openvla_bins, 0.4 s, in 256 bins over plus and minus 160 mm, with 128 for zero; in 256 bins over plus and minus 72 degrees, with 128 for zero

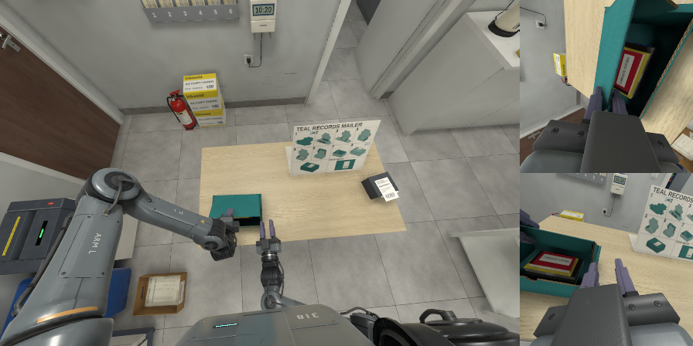R 31 228 776, -6 -80 60, 91 -29 -29, 32. L -132 184 783, -3 -34 94, 4 94 35, 19. Base. Camera 1746, 0 -36 -93

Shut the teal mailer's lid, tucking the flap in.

174 128 119 123 184 80 82 129 155 146 123 128 128 135 128 128 128
